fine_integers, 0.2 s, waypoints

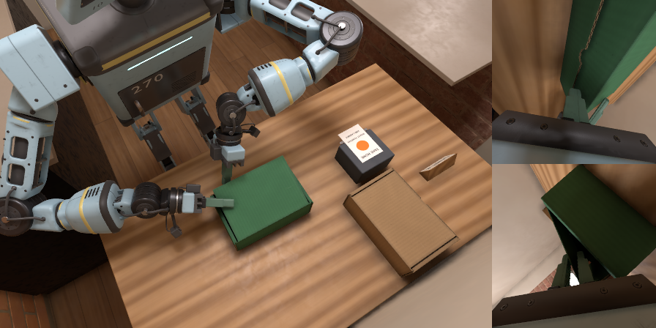R 462 -45 888, 51 82 -27, -51 4 -86, 14. L 403 -14 883, 37 -42 -83, 89 -10 44, 0. Base. Camera 765 -144 1668, -42 23 -88, 57 82 -6
46234,-4483,88843,-16004,9084,-661,1430,40274,-1361,88325,19748,16159,249,0,0,0,0

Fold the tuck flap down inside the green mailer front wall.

46041,-4447,88453,-16110,9154,-559,1265,40579,-1346,88456,19712,16119,332,0,-4,-21,0
